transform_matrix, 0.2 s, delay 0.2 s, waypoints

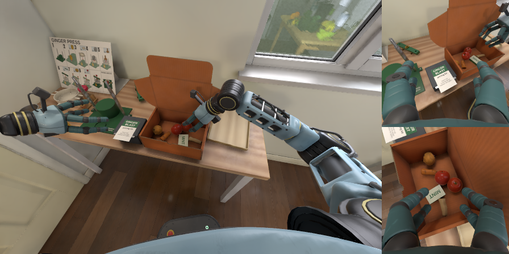R 493 -74 139, 35 42 -84, 75 -66 -2, 60, tips 19 -38 132, 19 38 131, -19 37 131, -19 -37 132. L 485 270 236, 58 -64 -50, -74 -67 0, 112, tips 19 66 131, 19 -66 131, -19 -66 131, -19 66 131. Base. Camera 128 -10 565, 61 -9 -78, -15 -99 0
right matrix: 0.558 0.752 0.351 0.493 0.623 -0.659 0.422 -0.074 0.548 -0.017 -0.836 0.139; gripper: 0.060; thumb: 0.019 -0.038 0.132; index: 0.019 0.038 0.131; middle: -0.019 0.037 0.131; ring: -0.019 -0.037 0.132
left matrix: 0.335 -0.742 0.580 0.485 -0.373 -0.670 -0.642 0.270 0.865 -0.001 -0.501 0.236; gripper: 0.112; thumb: 0.019 0.066 0.131; index: 0.019 -0.066 0.131; middle: -0.019 -0.066 0.131; ring: -0.019 0.066 0.131
base: 0.000 0.000 0.000

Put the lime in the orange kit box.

right matrix: 0.752 0.477 0.455 0.457 0.393 -0.878 0.272 -0.180 0.530 -0.025 -0.848 0.139; thumb: 0.019 -0.039 0.132; middle: -0.019 0.038 0.132; ring: -0.019 -0.038 0.132
left matrix: 0.329 -0.741 0.585 0.484 -0.377 -0.672 -0.638 0.270 0.866 -0.010 -0.500 0.236
